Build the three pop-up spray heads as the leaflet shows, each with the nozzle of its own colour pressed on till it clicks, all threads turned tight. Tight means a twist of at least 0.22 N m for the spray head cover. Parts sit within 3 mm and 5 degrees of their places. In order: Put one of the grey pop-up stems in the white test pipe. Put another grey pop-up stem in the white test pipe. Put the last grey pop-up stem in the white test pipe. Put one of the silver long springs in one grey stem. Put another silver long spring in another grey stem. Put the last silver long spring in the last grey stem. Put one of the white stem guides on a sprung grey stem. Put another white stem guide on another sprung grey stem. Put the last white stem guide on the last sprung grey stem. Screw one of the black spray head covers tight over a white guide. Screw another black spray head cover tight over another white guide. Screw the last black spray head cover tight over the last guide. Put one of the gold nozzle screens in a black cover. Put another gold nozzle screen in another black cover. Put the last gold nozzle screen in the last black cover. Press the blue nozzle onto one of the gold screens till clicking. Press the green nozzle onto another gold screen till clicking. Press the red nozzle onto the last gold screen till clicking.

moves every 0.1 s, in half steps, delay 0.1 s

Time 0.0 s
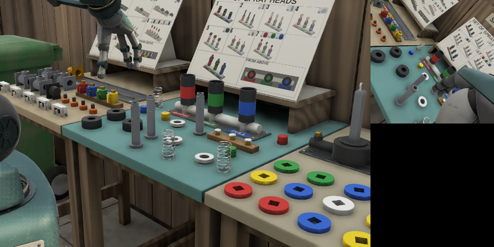C518 R461548483499600500542500591096t515488623i521606624m504606625e419468378

hold
B501500505
B505500516
B509500533
B514501549
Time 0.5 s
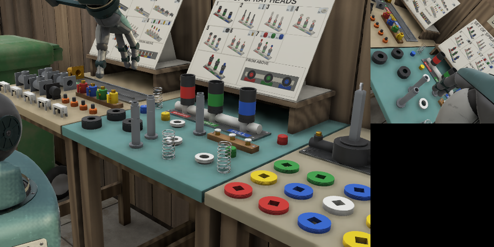C518 R459548485499600500539500592096t515488623i521606624m504606625e420468379

R499500502 B517501561
R498500501 B520501569
B521501573
B521501575
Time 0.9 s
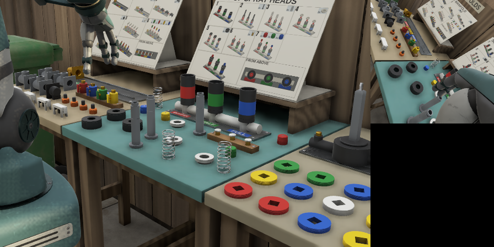C518 R447548496499600500522500597096t515488623i521606624m504606625e426468384

B519501570
B517501561
B514501549
B510501534
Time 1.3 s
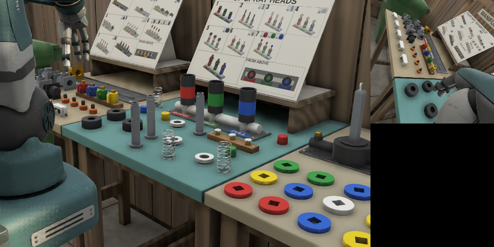C518 R432548505499600500503500600096t515488623i521606624m504606625e433468391

B505500517
R501500498
R502500499
hold
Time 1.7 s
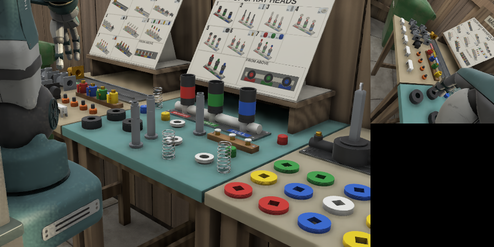C518 R428548506499600500499500600096t515488623i521606624m504606625e435468394

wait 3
Ri501500500
Ri502500500m501500500
Rm502500500
Rm502500500
hold
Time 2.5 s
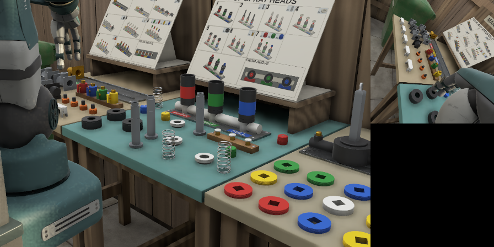C518 R428548506499600500499500600096t515488623i523605624m505606625e434468394

Ri501500500
hold
Rt500502501i501497501m500498500
R514504502500504500500t500511501i500485501m500488500
R536508503500510500500t500512501
R564522509500518500500t500512501i500488500m500488500
R586536510500524500500t500509501i500490500m500488500
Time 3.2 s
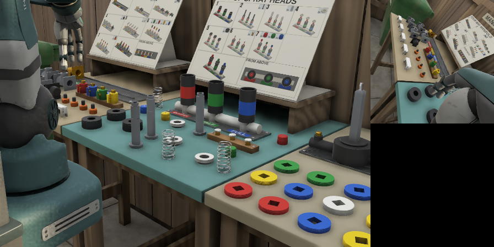C518 R431549507499600500502500600085t515495624i524593626m506597625e434467394

R598548511500528500500i500489500m500488500
R605552511501528498500t500502498i500489500m500488500
R605554511501526498500t500506499i500496500m500495500
R601556510501524498500t500508499i500497500m500495500
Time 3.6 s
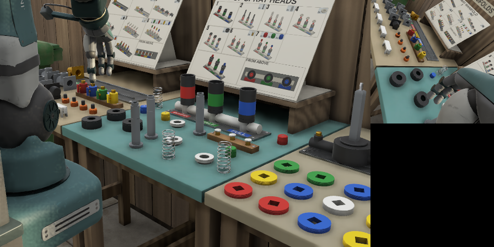C518 R449557509499600500520500598063t515504625i524581626m506583625e432466402

R583550507501520498500t500510500
R561538504501514498500t500505500i500495499m500495499
R535522501t500501500i500499500m500499500
R516510500t500506499i500497499m500497499
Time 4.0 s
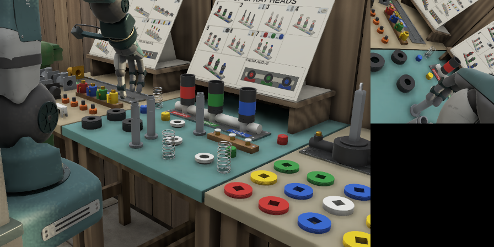C518 R465567510499600500534500594049t515513625i524577625m506578625e435466412

Rt501518497i499493499m500492498
Rt500502500i500502500m500501500
Rt500500501i500500501m500499501
R501512498t499500502i501497501m500498502
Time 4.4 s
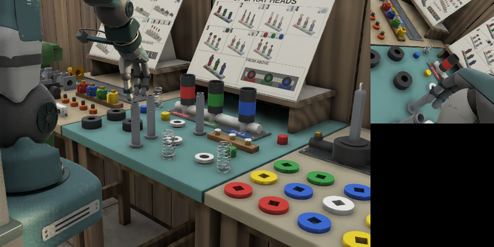C518 R467569511500600500534500594033t516524623i523572625m506573624e435466414

R501530498t500503500i500496500
R501542498t500505500i500494500m500495500
R501544498t500506500i500494500m500494500
R500528500t500504500m500494500
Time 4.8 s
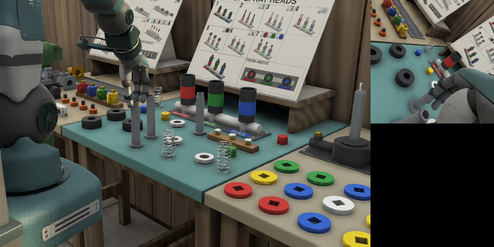C518 R467574510500600500534500594033t515523624i524571625m506571626e437466417

R500512500t500504500i500494500m500494500
Rt500505500i500494500m500494500
Ri500494500m500494500
Rt500505500i500494500m500494500
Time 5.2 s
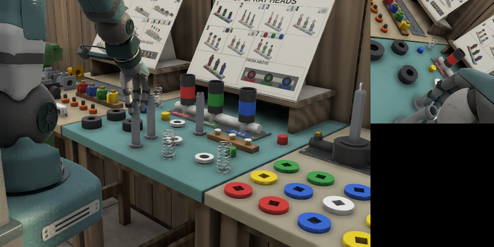C518 R467577510500600500534500594020t515528625i524563626m506564626e438466420

Rt500500499i500499500m500494500
Rm500497499
Rt500507498i499496498
Rt501514497i499493498m500496498
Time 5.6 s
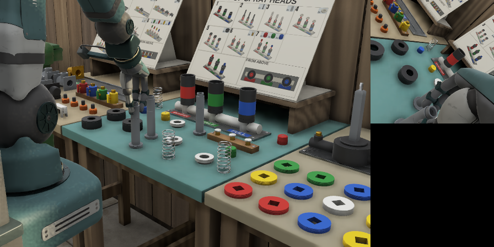C518 R467577510500600500534500594016t515529624i524561626m506558626e438466420

Rt501513497m500497498
R502484501t501512497m500495497
R504460501t501512497i498493498
R517434507500504500500
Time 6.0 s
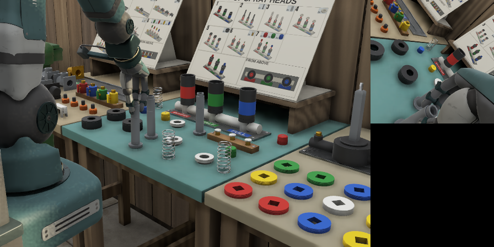C518 R467576510500600500534500594013t515531624i524560626m506559625e437466419

R536414514500508500500
R560412524500512500500t501513497
R577420531500516500500t501513496i499492497
R590436536500516500500m500494498
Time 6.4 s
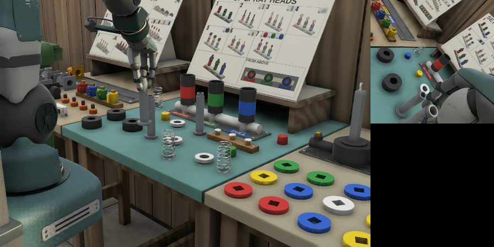C518 R474561513500600500539500592013t515531624i524560626m506559625e435466413

R598448538500516500500t501514495
R603458540500516500500t501516495i498491497m500493497
R607466541500516500500
R609474541501514498500
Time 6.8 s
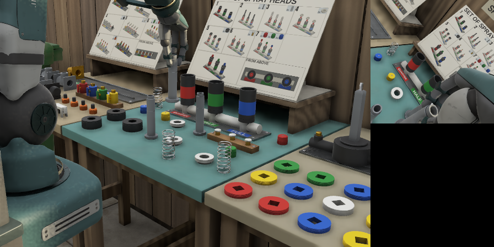C518 R492549521500600500550500587012t515532624i525559625m506559625e440467421

R609480541501514498500
R609484541501514498500
R609488541501512498500
R609494541501512498500
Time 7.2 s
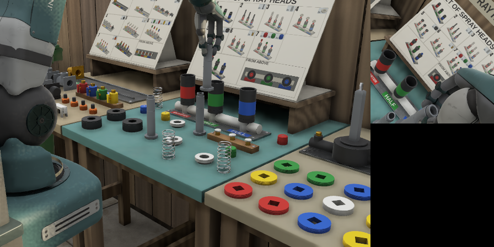C518 R514544529499600499558501581012t515532624i524559626m506559625e451471434

R605498540502512499500
R586504533502508499500
R562508523501506498500
R536506514
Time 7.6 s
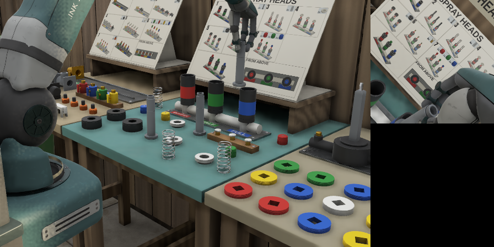C518 R535544537499600500564501577012t515532624i524559626m506559625e463479445

hold
hold
hold
R500502500502500499500
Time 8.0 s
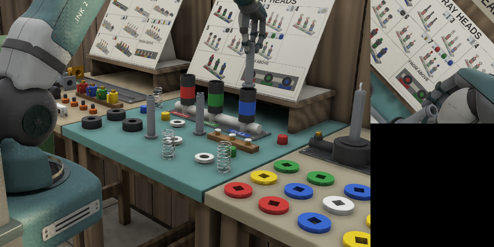C518 R540545539500600500565500576012t515532624i524559626m506559625e467482448

R498504499
R498504499504502499500
R498502499505502497500
R498510499
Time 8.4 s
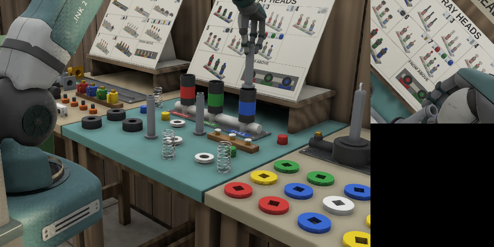C518 R540545539501600502566498575012t515532624i524559626m506559625e466481447

R500520500
R500540500
R500558500
R500568500
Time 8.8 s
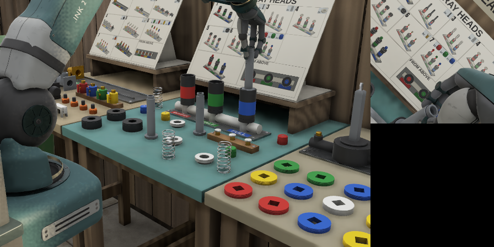C518 R540550539502600503566497575012t515532624i524559626m506559625e466481447

R500572500
R500562500
R500542500
R500520500
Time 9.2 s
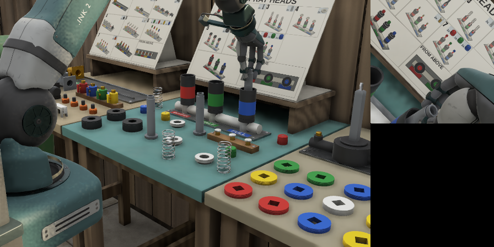C518 R540564539502600503566497575012t515532624i524559626m506559625e468484450

hold
hold
hold
R501502498t501508498i499495498m500496498
Rt500501500i500499500m500499500
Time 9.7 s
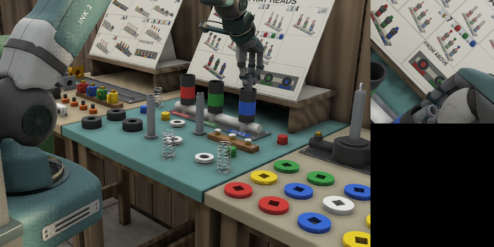C518 R540566539502600503566497575012t515532624i524559626m506559625e469484450

R500502500t500498500i500502500m500502500
R500496500t500496500i500504500m500504500
R500478500t500490500i501512500m500513500
R494458498t500483499i499519499m500520499
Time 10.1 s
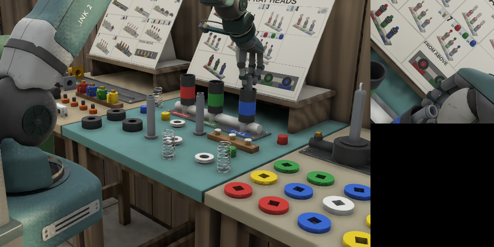C518 R540566539502600503566497575019t515528624i525562626m507562625e469484450

R466456495499496502500t500489500i499514500m500514500
R436470491498492501500t500495500i499506500m500506500
R412496487498488501500
R400520486498486501500
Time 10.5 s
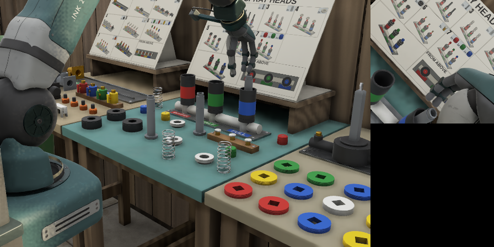C518 R531559538501600502563498578047t515516624i524578626m507578625e464480447

R400538488498486501500
R408542488498486501500
R430538492498488501500
R452530496498492501500
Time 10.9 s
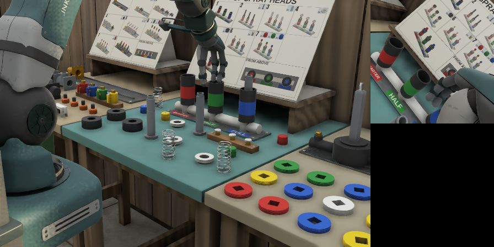C518 R512566535501600501555499584045t515517624i524577626m507577625e456475442

R476518498
hold
R498500501
hold
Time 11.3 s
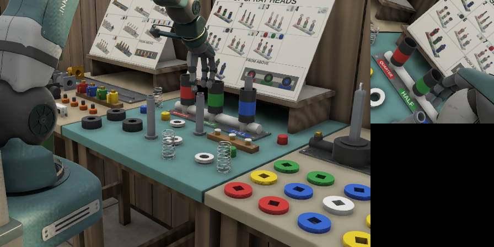C518 R508569534500600500553500585045t515517624i524577626m507577625e454475442

hold
hold
R500518500t500505500i500494500m500495500
R500536500
R500544500t500505500i500494500m500495500
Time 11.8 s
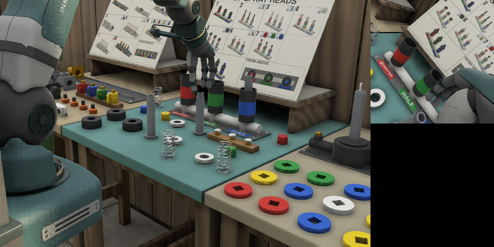C518 R507570535500600500553500585044t515517625i524576626m507576625e454475443

R500536500t500505500i500494500m500495500
R500522500t500504500i500494500m500495500
Rt500504500i500494500m500495500
Rt500505500i500494500m500495500
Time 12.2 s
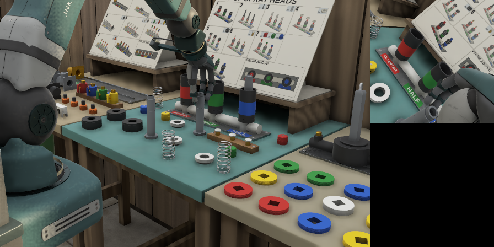C518 R507577535500600500553500585030t515523625i524568626m507569625e456477446

Rt500505500i500494500m500495500
Rt500505500i500494500m500495500
Rt500505500i500493500m500494500
Rt500502500i499493500m500494500
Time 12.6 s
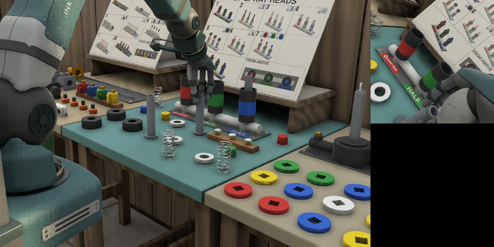C518 R507578535500600500553500585019t516528625i524561626m507563626e456477446

Rt500500499i499499499m500494499
Rt500506498i499496498m500498498
R500496500t501514497i499495498m500498498
R500480500t501520494i499492497m499496497
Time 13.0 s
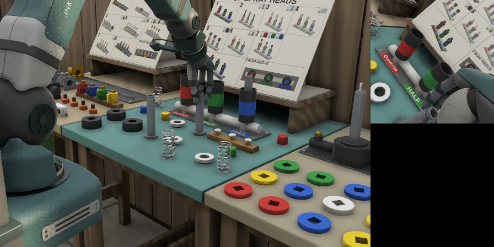C518 R507578535500600500553500585015t515528625i524558626m507559625e456477446

R500456500t501518495m499494497
R502428507i498490497m499492497
R507408514
R512402526
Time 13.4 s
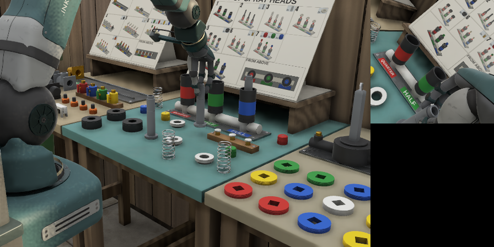C518 R508569535500600500553500585012t515532624i525557626m506560625e454475443

R519402538500498500500
R525412554
R530426566
R535448578
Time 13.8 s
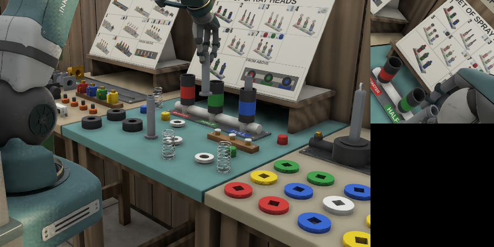C518 R511550543500600500552500585012t515531624i525557626m506560625e454475443

R537470580500498500500
R529498563
R519516538
R508514517
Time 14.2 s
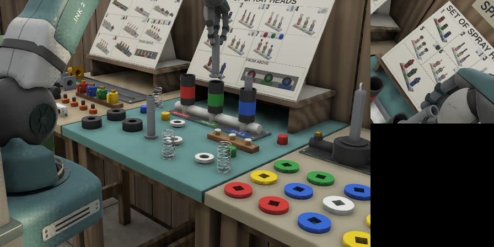C518 R518543558500600499551501586012t515531624i525557626m506560625e461484455

hold
hold
hold
hold
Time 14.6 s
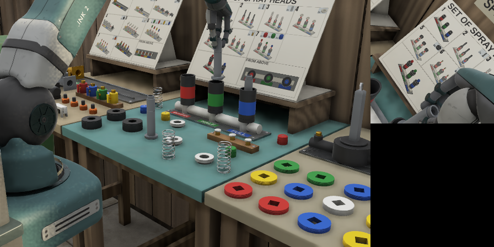C518 R519545560500600500551500586012t515531624i525557626m506560625e462486457

R500502500502502501500
R498504499504504501500
R499504498504504501500
R501504498504504501500
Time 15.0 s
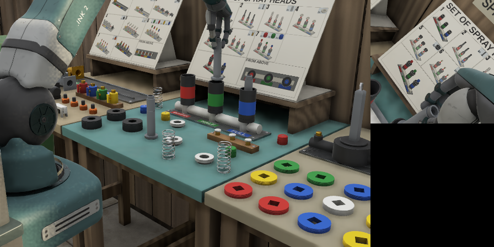C518 R519545560499600502553499585012t515531624i525557626m506560625e462485457

R500504500504504501500
R500504500504504501500
R498510499
R500520500
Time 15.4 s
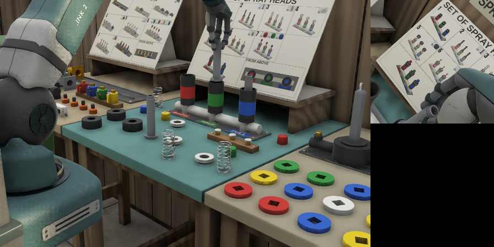C518 R519546560499600504555497583012t515531624i525557626m506560625e462485456

R500540500
R500556500
R500570500
R500572500
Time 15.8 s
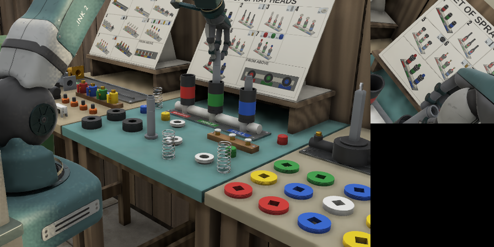C518 R519555560499600504555497583012t515531624i525557626m506560625e462485457

R500560500
R500540500t502516495i497490496
R501520498
hold
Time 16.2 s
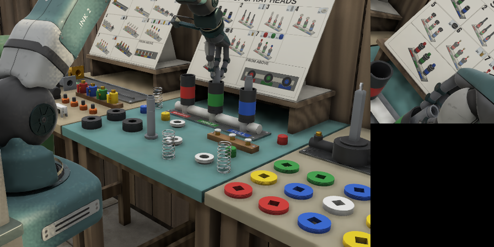C518 R519566560499600504555497583012t515531624i525557626m506560625e464488459

R500500500
hold
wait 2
Rt501508498i499495498m500496498
R500502500t500501500i500499500m500499500
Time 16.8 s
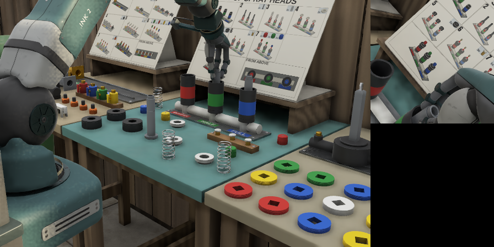C518 R519567560499600504555497583013t515531624i524557626m506560625e464488459

Rt500498500i500502500m500502500
R500498500t500496500i500504500m500504500
R500480500t500490500i501515500m500511500
R497458497t500484500i500521499m500519500
R476450479500496500500t500490500i499516499m501514500
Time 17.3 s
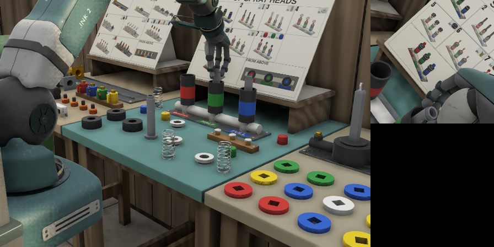C518 R519564560499600504555497583027t515524625i525566626m506567625e463488459

R451462460498494499500i499507499m501507500
R429482446498492499500i499501500
R419502437498490499500m500499500
R416514434496490499500
